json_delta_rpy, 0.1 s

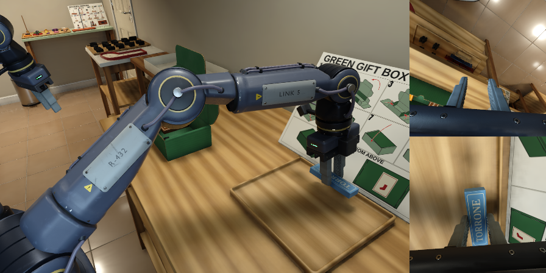R 563 -554 65, 1 -16 -99, 88 -47 8, 29. L 357 187 183, 26 0 -97, 1 100 0, 34. Base. Camera 11 -584 478, 70 49 -52, 54 -84 -6

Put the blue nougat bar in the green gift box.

{"right": {"position": {"x": -1.8, "y": 28.9, "z": 6.1}, "rotation": {"roll": 0.2, "pitch": 0.1, "yaw": 3.2}, "grip": 0.18}, "left": {"position": {"x": -0.2, "y": 1.1, "z": -0.1}}}
